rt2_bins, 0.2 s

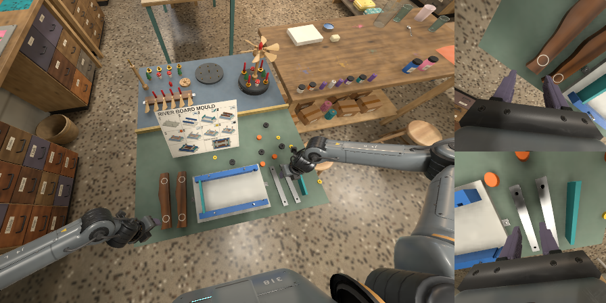R 347 -348 934, 0 0 -100, -6 -100 0, 36. L 237 327 952, 0 0 -100, 50 -86 0, 54. Base. Head -12 67. Camera 217 -12 1706, 38 -8 -92, -20 -98 0

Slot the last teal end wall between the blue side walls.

0 127 90 129 128 128 127 156 128 128 128 128 128 128 109 128 128 128 128 128
